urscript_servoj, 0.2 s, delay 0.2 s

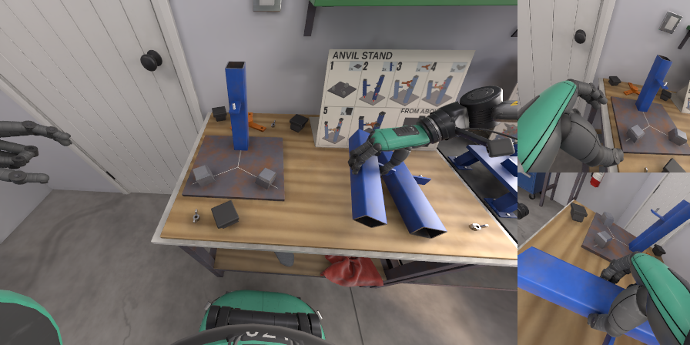R joints -40 119 27 95 -15 60 89, 458 -251 102, -11 22 -97, 11 97 21, 44, tips 14 15 125, 23 73 126, 6 73 125, -10 42 57, -22 42 51. L joints -9 31 67 129 99 -89 28, 340 384 242, 26 -77 -58, -96 -25 -11, 72, tips 15 -4 124, 23 -90 125, 7 -90 126, -10 -40 66, -22 -39 59. Torso joints 210. Base. Head 4 42. Camera 155 5 453, 63 5 -78, 7 -100 -1
servoj([-0.6973, 2.0815, 0.4714, 1.6608, -0.2602, 1.0477, 1.5476]) # right
rq_move(139) # right
set_thumb([0.014, 0.015, 0.125]) # right
set_index([0.023, 0.073, 0.126]) # right
set_middle([0.006, 0.073, 0.125]) # right
set_ring([-0.010, 0.042, 0.057]) # right
set_little([-0.022, 0.042, 0.051]) # right
servoj([-0.1635, 0.5324, 1.1647, 2.2429, 1.7292, -1.5495, 0.4882]) # left
rq_move(65) # left
set_thumb([0.015, -0.004, 0.124]) # left
set_index([0.023, -0.090, 0.125]) # left
set_middle([0.007, -0.090, 0.126]) # left
set_ring([-0.010, -0.040, 0.066]) # left
set_little([-0.022, -0.039, 0.059]) # left
set_torso([0.210])
set_base([0.000, 0.000, 0.0000])
set_head([0.0667, 0.7258])

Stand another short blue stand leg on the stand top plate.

servoj([-0.6371, 1.8108, 0.4994, 1.8118, -0.2785, 0.8727, 1.4524]) # right
rq_move(178) # right
set_thumb([0.019, 0.057, 0.111]) # right
set_index([0.021, 0.053, 0.120]) # right
set_middle([0.005, 0.054, 0.118]) # right
set_ring([-0.011, 0.042, 0.057]) # right
servoj([-0.1649, 0.5293, 1.1658, 2.2424, 1.7290, -1.5505, 0.4846]) # left
set_index([0.024, -0.090, 0.125]) # left
set_little([-0.021, -0.039, 0.060]) # left
set_base([0.000, 0.000, 0.0001])
